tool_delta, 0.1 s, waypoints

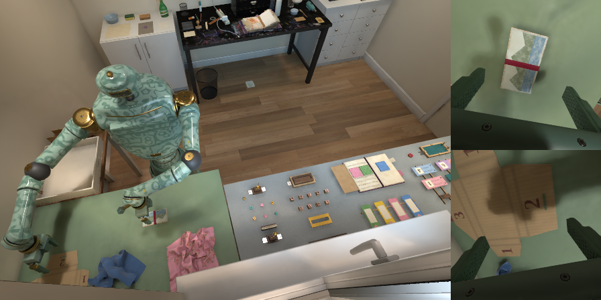R -841 1095 148, 4 98 -21, -20 22 96, 110. L -431 1097 360, -1 100 1, -24 -2 97, 110. Base. Camera 1203, -3 84 55, 100 4 0

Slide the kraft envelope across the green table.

R500508535501499500500 L500499534502500500500 B500500500
